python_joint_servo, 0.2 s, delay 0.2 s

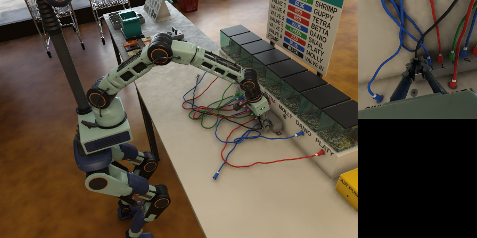R joints 32 50 9 72 3 42 -31, 667 -277 40, 33 1 -95, -2 100 0, 14. Torso joints 273. Base. Camera 72 -1128 929, 19 75 -63, 94 -32 -10
arm.servo_j([0.564, 0.868, 0.158, 1.251, 0.052, 0.736, -0.533])
arm.gripper.move(0.014)
torso.move(0.273)
base.move(0.000, 0.000, 0.000)

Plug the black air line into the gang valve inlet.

arm.servo_j([0.549, 0.897, 0.156, 1.194, 0.050, 0.754, -0.525])
arm.gripper.move(0.000)
